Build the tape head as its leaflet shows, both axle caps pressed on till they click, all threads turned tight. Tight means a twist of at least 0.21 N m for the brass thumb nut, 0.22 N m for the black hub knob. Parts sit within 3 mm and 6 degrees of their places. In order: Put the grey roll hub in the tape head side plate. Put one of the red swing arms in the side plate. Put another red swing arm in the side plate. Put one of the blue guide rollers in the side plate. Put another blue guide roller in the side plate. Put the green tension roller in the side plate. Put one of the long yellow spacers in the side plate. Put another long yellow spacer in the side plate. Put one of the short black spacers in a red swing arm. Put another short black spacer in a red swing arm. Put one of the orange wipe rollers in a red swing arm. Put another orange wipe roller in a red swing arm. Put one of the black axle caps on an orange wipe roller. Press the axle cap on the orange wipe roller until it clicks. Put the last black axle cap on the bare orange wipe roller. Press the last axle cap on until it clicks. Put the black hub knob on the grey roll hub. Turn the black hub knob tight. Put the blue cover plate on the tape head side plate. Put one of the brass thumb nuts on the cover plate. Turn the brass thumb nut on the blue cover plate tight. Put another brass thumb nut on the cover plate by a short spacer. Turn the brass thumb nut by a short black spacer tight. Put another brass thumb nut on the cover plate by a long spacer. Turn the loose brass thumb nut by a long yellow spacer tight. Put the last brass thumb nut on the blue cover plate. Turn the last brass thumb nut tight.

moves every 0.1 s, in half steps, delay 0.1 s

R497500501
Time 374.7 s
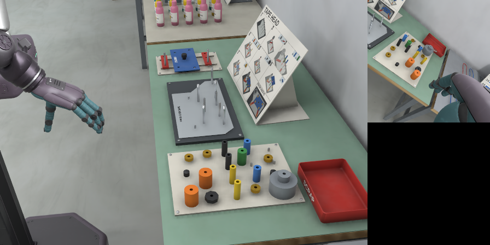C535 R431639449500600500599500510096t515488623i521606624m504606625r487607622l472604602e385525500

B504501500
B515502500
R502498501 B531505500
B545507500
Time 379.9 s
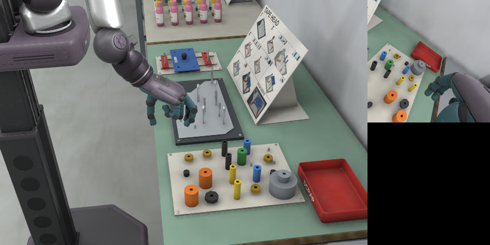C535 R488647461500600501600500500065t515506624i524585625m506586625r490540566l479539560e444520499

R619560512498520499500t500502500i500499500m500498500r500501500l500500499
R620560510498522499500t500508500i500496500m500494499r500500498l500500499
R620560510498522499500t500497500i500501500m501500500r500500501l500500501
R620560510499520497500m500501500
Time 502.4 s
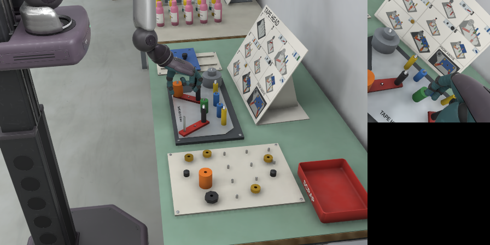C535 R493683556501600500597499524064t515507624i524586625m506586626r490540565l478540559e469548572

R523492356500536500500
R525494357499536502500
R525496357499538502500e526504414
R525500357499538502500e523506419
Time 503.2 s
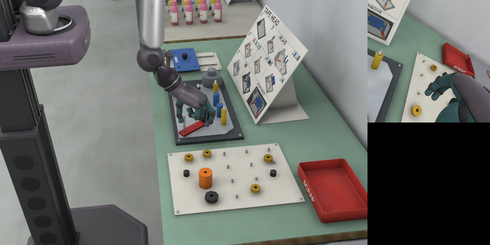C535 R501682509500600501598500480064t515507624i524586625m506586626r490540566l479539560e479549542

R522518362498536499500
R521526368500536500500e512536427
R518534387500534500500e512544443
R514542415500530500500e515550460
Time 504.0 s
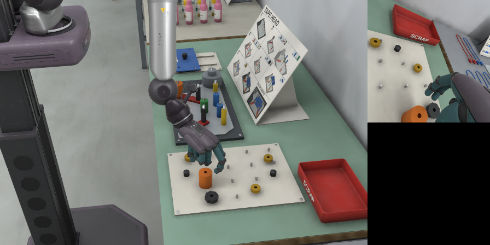C535 R507692473500600501585500447064t515507624i524586625m506586626r490540566l479539560e484561522

hold
hold
hold
R497518501t500506500i500494500m500494500
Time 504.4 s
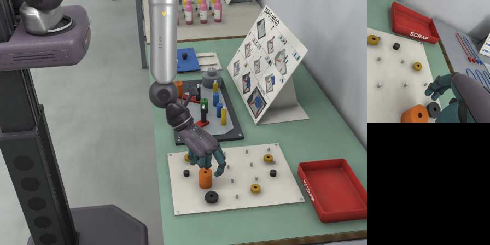C535 R507693473500600500585500447064t515507624i524586625m506586626r490540566l479539560e484563522

R496534503t500512500i500488500m500488500
R496544503t500512500i500488500m500488500
R497540501t500511500i500488500m500487500
R498526499500500500500t500509500i500495500m500494500
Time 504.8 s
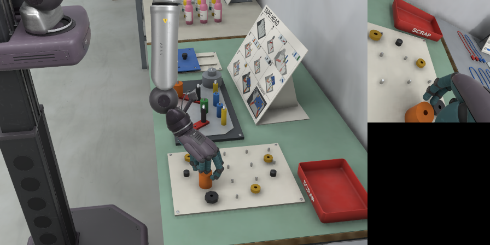C535 R507699473500600500585500447041t515519625i524574625m506575626r490540566l479539560e485567522

R498516499t500503500i500495500m500495500
Rt500499500i500499500
Rt500503499i500497500m500496499r500500499l500500499
R497500501t501509498i499496499m500495498r500500497l500500497
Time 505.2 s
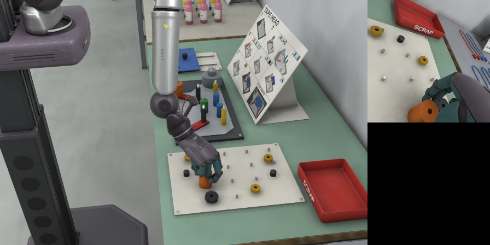C535 R507702473500600500585500447033t515521625i524570626m506569626r490540566l479539560e486570521

R497498501t501512498i499495499l501500497
R496486503500496500500r500500497
R496474507500490500500t501512498i499494499m500494499r500500497l501501497
R493458521500484500500m500493498
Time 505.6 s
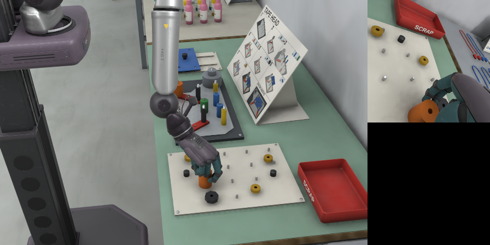C535 R507701473500600500585500448031t515523624i524569625m506569625r490540563l479539557e486570521

R487450541500480500500t500511498r500500497l500500498
R481442569500478500500t500509498i500494499m500494498r500500497l500500498
R475440593500476500500t500508498i500495499m500495498l500500498e487442566
R471444609500476500500i500496499m500496499r500501498l500501498
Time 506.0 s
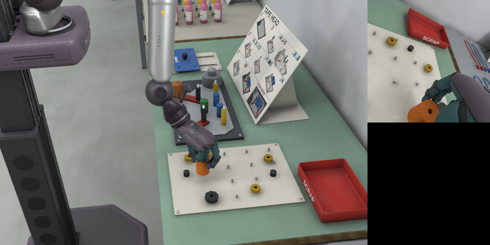C535 R505693481500600500591500458031t515523625i524568626m506568625r490540559l479540554e484562524

R468448614500476500500t500507499i499497499
R469454617502476501500l500501499
R468458619502476501500t501509498i499496499r499501499l500501499
R468462619502476501500t501510498
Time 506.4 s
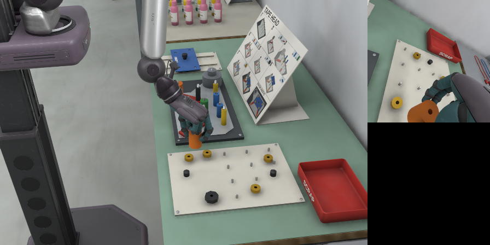C535 R500684500500600500596500471031t515522625i524568625m506568626r490541558l479541552e481553537

R468466619500476500500r500501499l500501499
R468472614500476500500m500495498r500502499e469472583
R470482606500478500500
R475494589502480501500
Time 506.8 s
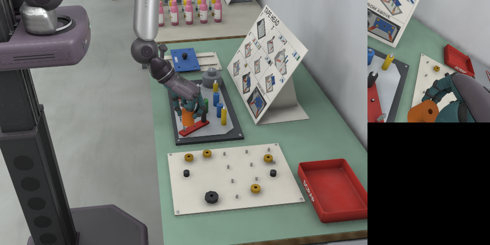C535 R495678520500600500599500484031t515523624i524568625m506568626r490542556l478542551e476546551

R480506567502484501500i500495499
R488512539t501510498
R493512517
R498508504501498498500i499495499
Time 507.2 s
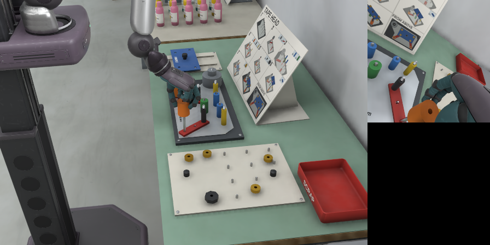C535 R493679531499600500600501493030t515523624i524568625m506568625r490543556l478542551e474546560

hold
hold
hold
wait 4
R497498496
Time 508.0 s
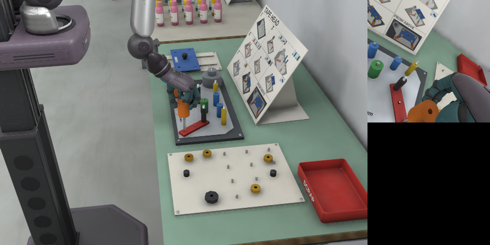C535 R493680531500600500600500493030t515523624i524568625m506568625r490543556l478542551e475547560

hold
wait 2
R500502500
R501506503
R501508503
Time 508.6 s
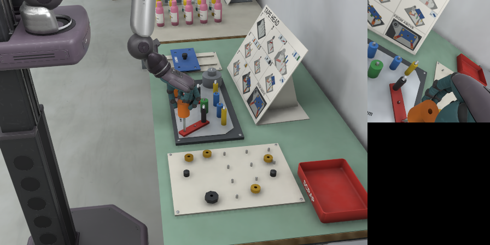C535 R493680531500600500600500493030t515523624i524568625m506568625r490543556l478542551e475547560

R499508502
R498506499
R496508498
R497510496
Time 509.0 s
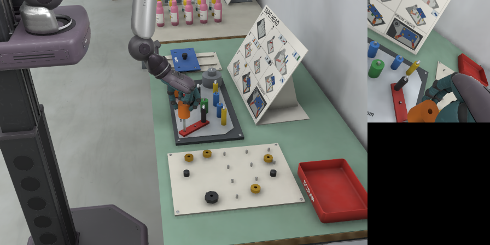C535 R493682532500600500600500493030t515523624i524568625m506568625r490543556l478542551e475549561

R497514496
R498518499
R498522499
R498526499
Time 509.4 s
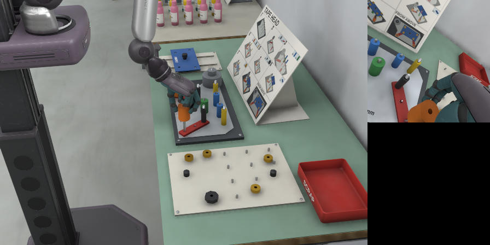C535 R493684532500600500600500493030t515523624i524568625m506568625r490543556l478542551e476552561

R498530499
R496536498
R498540499
R498538499e511546508
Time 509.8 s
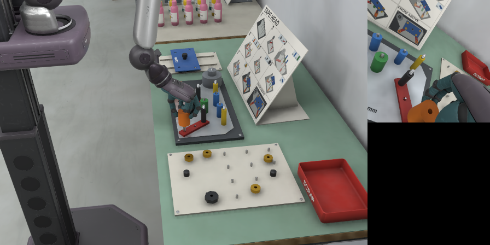C535 R493690532500600500600500493030t515523624i524568625m506568625r490543556l478542551e479557561

R498534499
R498528499
R499522497
R497514496
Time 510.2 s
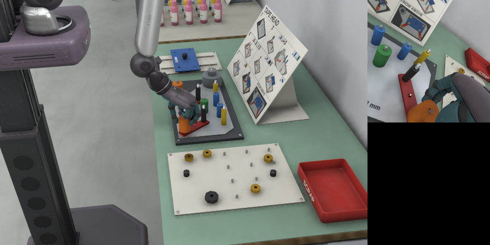C535 R493696532500600500600500493030t515523624i524568625m506568625r490543556l478542551e481564562

hold
R498500499
hold
R498500499
hold
Rt501505499i500498499m500498499
R498496499t500501500i500500501m500500501
Rt500498500i500502500m500502500
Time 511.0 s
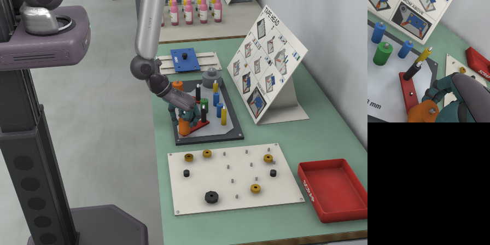C535 R493697532500600500600500493031t515522624i524568625m506568625r490543556l478542551e481566562

Rt500496500i500504500m500504500
R498486499t500492500i500509499m500509499r500499502l500499501
R498468499r500498504l500500503
R507446490500502500500t500497500m500505500r500499503l500499504
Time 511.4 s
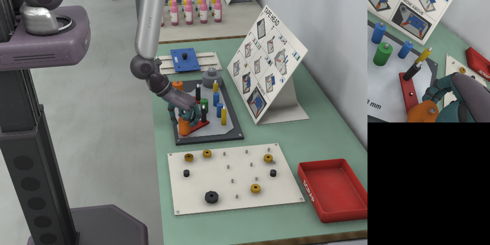C535 R493697532500600500600500493040t515518624i524573625m506573625r490543556l478542551e481566562

R523434478500504500500r500499506l501497504
R550438459500508500500t500501500l501498505
R577460437500510500500r500499505
R597484421500512500500r500500502
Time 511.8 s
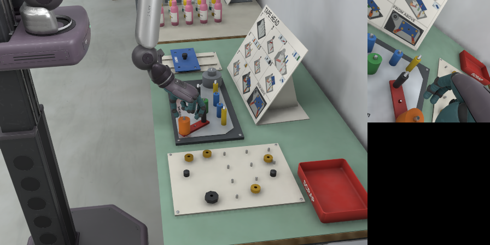C535 R496687529500600500600500492048t515515624i524578625m506578625r490541563l479539556e478555559

R609500411500514500500r500500502l500500502e517500427
R610508409500514500500e519512426
R610514409500514500500e521522427
R609518411500514500500e521530423
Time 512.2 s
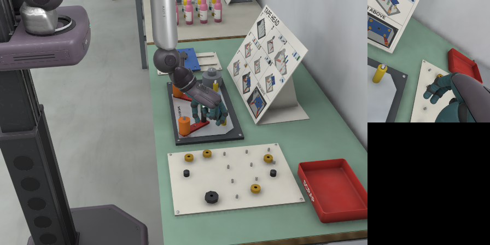C535 R514686515500600500599500484048t515515624i524578625m506578625r490540566l479539560e480552547

R611520412500516500500e519536419
R609524411498516499500
R608528413499514497500
R605530416499514497500
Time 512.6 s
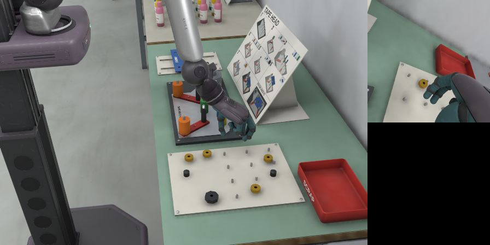C535 R532690501499600500597501475048t515515624i524578625m506578625r490541566l478539560e483558533

R600534420501514498500
R588536429500514500500
R572536441498512499500
R550532459498508499500
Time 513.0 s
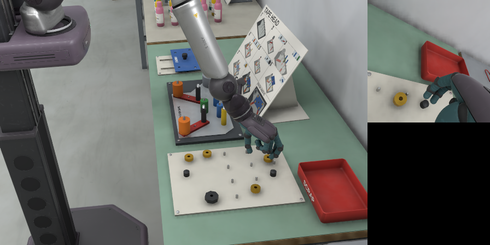C535 R550695487499600501595501468048t515515624i524578625m506578625r490541566l478539560e484568516

R528528478
R509520491
hold
hold
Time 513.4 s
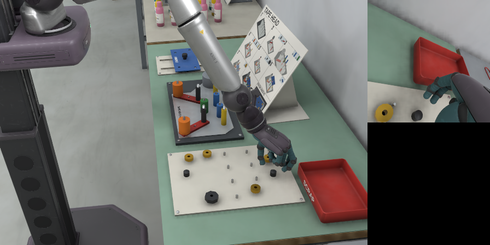C535 R557701481499600500593501464048t515515624i524578625m506578625r490541566l478539560e484576509

hold
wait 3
R499498502
R498498504
hold
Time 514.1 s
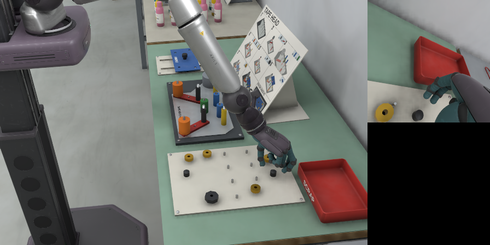C535 R557701481500600500593500464048t515515624i524578625m506578625r490541566l478539560e484577510

hold
hold
R498512499t500506500i499494500m500494500
R498524499t500512500i499488500m500488500
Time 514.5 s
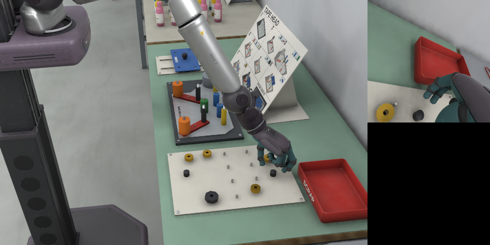C535 R557701482500600500593500464048t515515624i524578625m506578625r490541566l478539560e485577510

R496530500t500512500m500488500
R497526501t500511500i500489500m500488500
R497516501t500510500i500491500m500495500
R497510501t500504500i500496500m500494500
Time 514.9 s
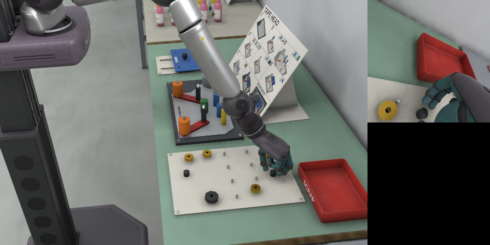C535 R556705481500600500593500464023t515528625i523566625m506565626r490541566l478539560e485581510

Rt500504500i500496500
Rt500503499i500499500m500497499l500500499
Rt501508497i500497499m500497498r500500498l501500498
Rt501509497i499497499m500496498r500500497l501500497
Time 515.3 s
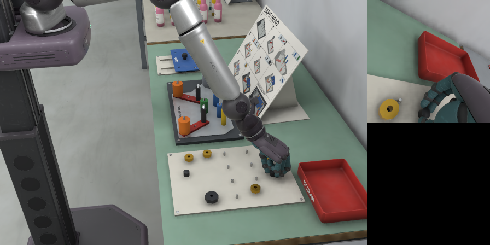C535 R556707481500600500593500464013t515532625i524560625m506561626r490541566l478539560e485582510

Rt501509497i499496498m500495498
Rt500506499i499496499r500500497l501500497
R498486499r500500497
R497472501t500507498l500500498
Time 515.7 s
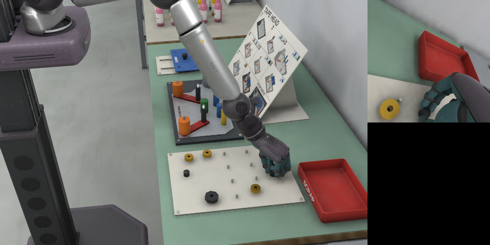C535 R556707481500600500593500464011t515534624i523560625m507560625r490540563l479539557e485582510

R493450510501496498500i500497499m499496499r500500497l500500498
R482438525500490500500
R465432552500484500500r500501497l500501498
R449436577500478500500
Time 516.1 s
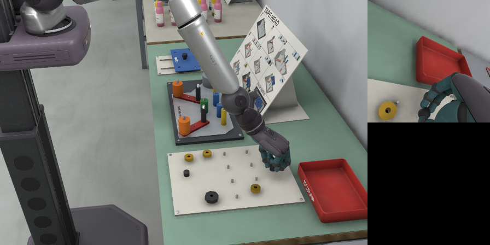C535 R556701483500600500594500466011t515534624i524560625m506560625r490540559l479539554e485576511

R436446597500476500500
R429454607500474500500t501508498i499496499r499501499l500501499e495430590
R427462611500474500500t501509497m500495498e492442591
R425468610502474501500t501510497i499495499m500494498r500501499l500501499e489450587
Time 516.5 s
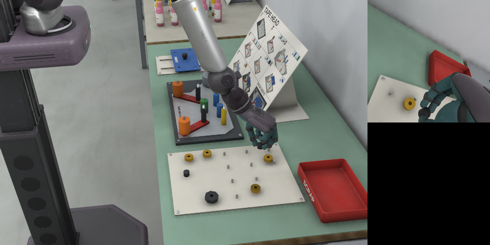C535 R547691497500600500598499479011t515534624i524560625m506560626r490541557l479540552e484562523

R427474611502474501500r500501499l500501499e485456583
R425478610501474503500e483462582
R426480612499474502500e480466580
R424482611500474500500t500508497i499496498m500495497r500501499e478470579
